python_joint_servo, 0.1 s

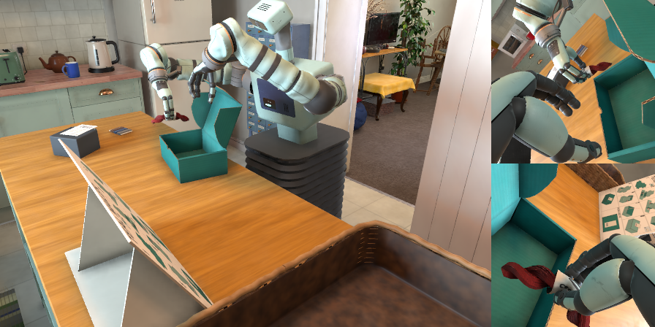R joints 96 54 -55 89 127 -84 18, 555 -65 164, -6 3 -100, 42 91 0, 7, tips 13 28 105, 18 48 105, 4 47 105. L joints 98 56 -41 75 150 -109 -1, 556 135 263, 3 -10 -99, -8 99 -10, 44, tips 13 -11 105, 18 -67 105, 4 -68 105. Torso joints 176. Base. Camera 1147 984 522, -60 -68 -41, -75 66 -1
right.servo_j([1.677, 0.951, -0.968, 1.562, 2.224, -1.465, 0.307])
right.gripper.move(0.007)
right.move_thumb(0.013, 0.028, 0.105)
right.move_index(0.018, 0.048, 0.105)
right.move_middle(0.004, 0.047, 0.105)
left.servo_j([1.715, 0.983, -0.716, 1.305, 2.625, -1.896, -0.025])
left.gripper.move(0.044)
left.move_thumb(0.013, -0.011, 0.105)
left.move_index(0.018, -0.067, 0.105)
left.move_middle(0.004, -0.068, 0.105)
torso.move(0.176)
base.move(0.000, 0.000, 0.000)

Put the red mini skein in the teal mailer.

right.servo_j([1.677, 0.947, -0.969, 1.557, 2.223, -1.465, 0.306])
right.gripper.move(0.000)
right.move_thumb(0.013, 0.031, 0.104)
right.move_index(0.018, 0.047, 0.105)
left.servo_j([1.716, 0.981, -0.717, 1.299, 2.625, -1.898, -0.027])
base.move(0.001, -0.057, 0.108)
